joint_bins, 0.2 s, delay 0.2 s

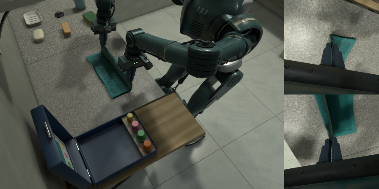R joints 120 38 -125 105 -79 63 -39, 488 -175 79, 19 2 -98, 97 16 19, 4. L joints 116 26 -117 109 -83 69 -3, 445 89 78, 18 4 -98, 97 16 18, 6. Torso joints 326. Base. Camera 632 701 837, -22 -54 -81, -93 38 0

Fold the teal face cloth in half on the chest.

119 140 129 149 98 125 149 10 126 121 122 144 106 125 157 16 128 128 128 128
